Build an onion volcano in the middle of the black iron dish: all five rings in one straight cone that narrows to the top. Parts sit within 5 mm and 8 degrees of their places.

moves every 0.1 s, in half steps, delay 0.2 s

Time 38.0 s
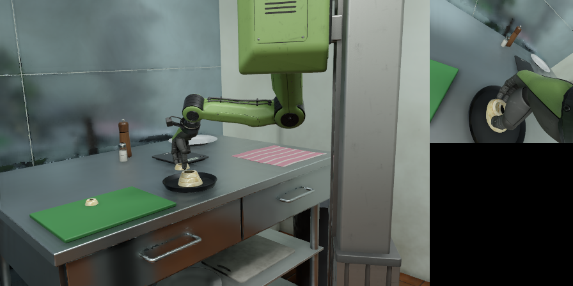C511 R470581571500600500464500593038t515519625i524571625m507572625r490541561e554536541

R519508533500524500500
R512506518500514500500
hold
hold
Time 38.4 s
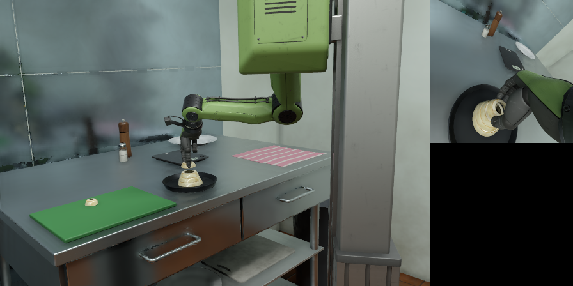C511 R475582578500600500485500599038t515519625i524571625m507572625r490541561e553533544

hold
hold
R498510502500492498500
R498520502500488498500
R500524500500488500500
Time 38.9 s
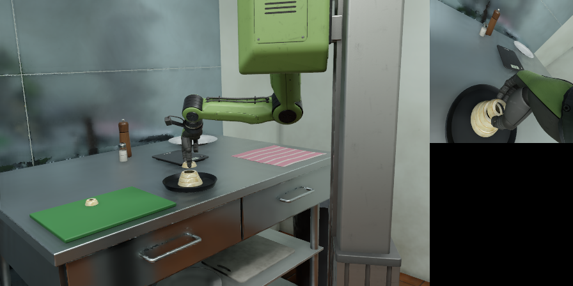C511 R475582578500600500486500599038t515519625i524571625m507572625r490541561e553533545

R500518498500490502500
R500512498500492500500
R500508500t501504500i500499500m499498500
R500504500500498500500t500501500m500499500
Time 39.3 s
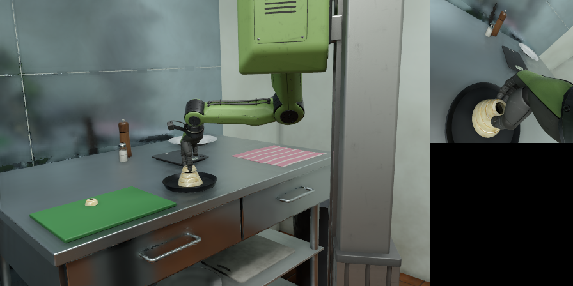C511 R475586579500600500478500598038t515519625i524571625m507572625r490541561e555533544

Rt500499500i500501500m500501500
Rt500498500i500502500m501502500
R500500500t500497500i500504500m500504500
Rt500495500i500505500m500505500
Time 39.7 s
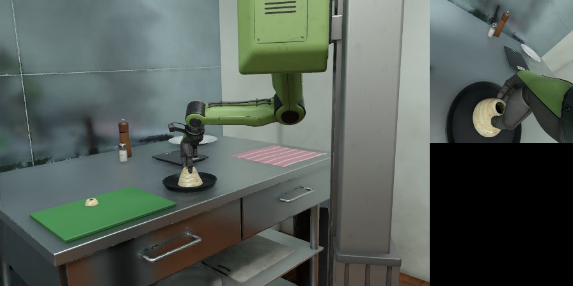C511 R475587579500600500476500597039t515518625i524571625m507572626r490541561e555534544

Rt500496500i500506500m500505500r500499502
Rt500499500r500499504
Rm500502500
Rr500500503
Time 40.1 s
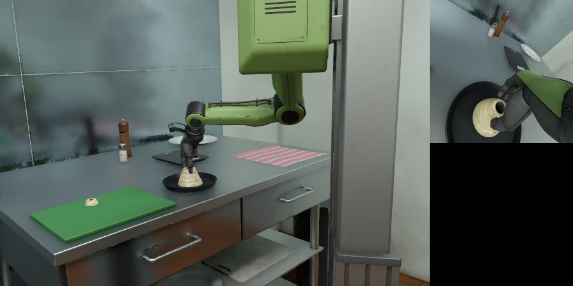C511 R475587579500600500476500597049t515513625i524577625m507577626r490541561e555534544

hold
hold
R500484500500508500500
R497468497500514500500
R483462489500506500500
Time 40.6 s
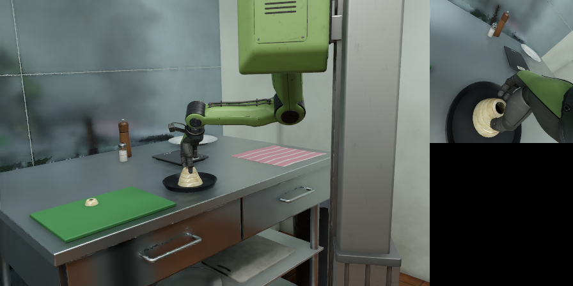C511 R475587579500600500476500597050t515514625i524579625m507579626r490540566e555534544

R471468480500492500500
R467480479500482500500
R469492480500478500500
R471498480500478500500
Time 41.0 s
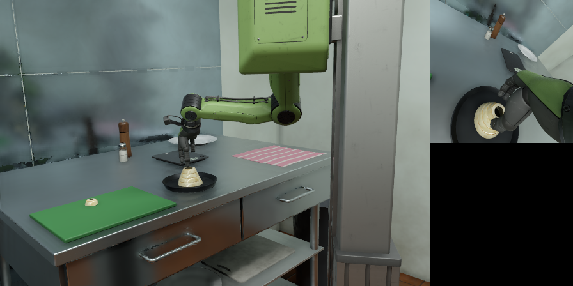C511 R472581577500600500479500598050t515514625i524579625m507579626r490540566e552534544

R471500478500478500500
R461502472500472500500
R447504464500466500500
R437508456500462500500
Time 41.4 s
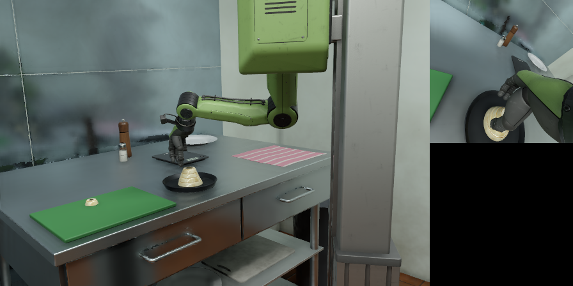C511 R466579573500600500464500593050t515514625i524579625m507579626r490540566e549536541

R430510452500462500500
R423510447500462500500
R418510444500462502500
R413510439500462502500
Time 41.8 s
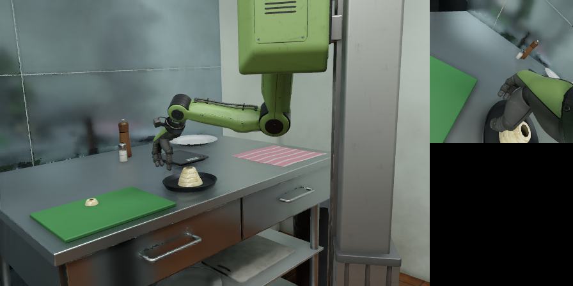C511 R453581564501600500441500581050t515514625i524579625m507579626r490540566e541541534

R411512437500462500500
R408510436500464500500
R408512436500466500500
R408512436500468502500
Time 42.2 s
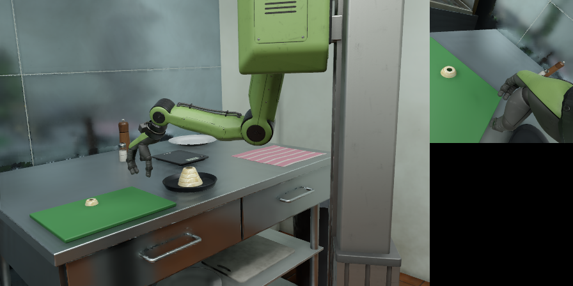C511 R436583553500600500421500562050t515514625i524579625m507579626r490540566e527545523

R408512436500470502500
R413512439500472500500
R420514443500476500500
R442518459500484500500
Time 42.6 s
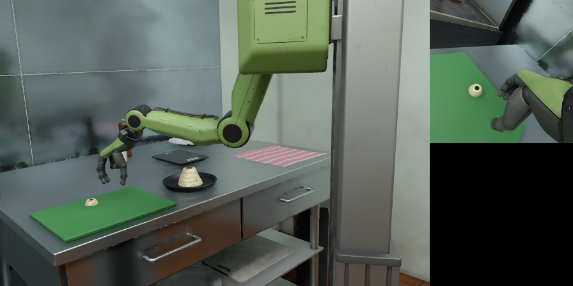C511 R417586540500600500409500542050t515514625i524579625m507579626r490540566e511544514

R464518473500490502500
R485512487
hold
R500500500500500500500
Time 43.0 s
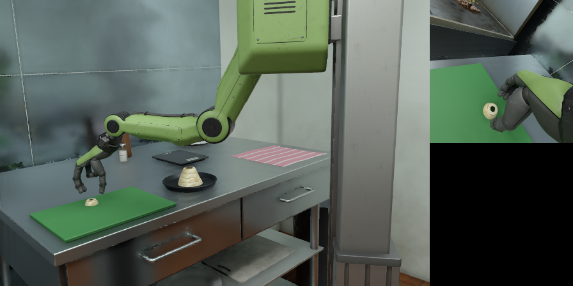C511 R404589531500600500404500529050t515514625i524579625m507579626r490540566e499539509

hold
hold
R500514500
R502526500
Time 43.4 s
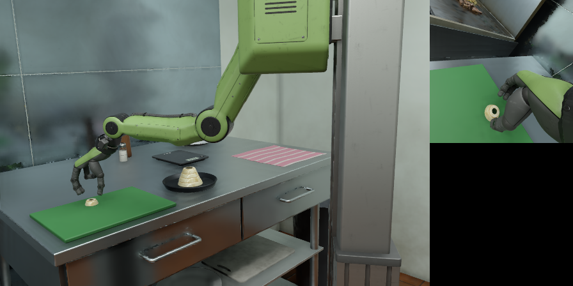C511 R403590531500600500404500528050t515514625i524579625m507579626r490540566e498539509

R502530500
R500524500t500505500i500496500m500495500
R500518500t500512500i500488500m500487500
R500510498t500512500i500488500m500487500
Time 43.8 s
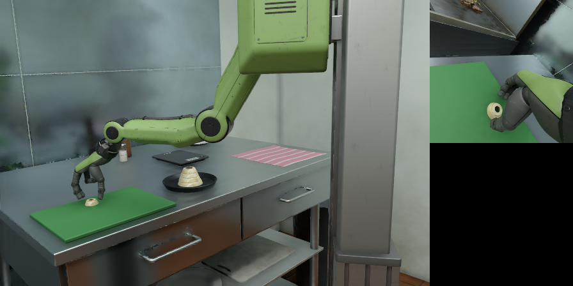C511 R403594530500600500404500528050t515514625i524579625m507579626r490540566e498539509

R500504498t500512500i500488500m499488500
Rt500504500i500494500
Rt500502499i500499500m500497499
Rt500504498m500497498r500500498
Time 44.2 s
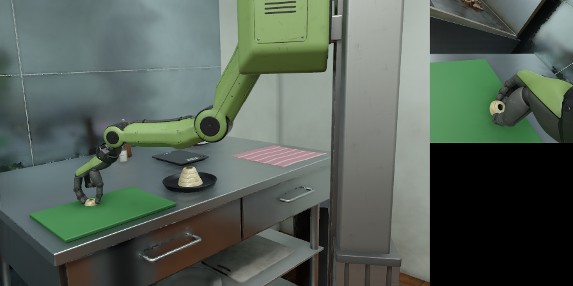C511 R403596530500600500404500528027t515525625i524567626m507567626r490540566e498539509

Rt500505498m500498498r500500497
hold
Rr500501498
hold
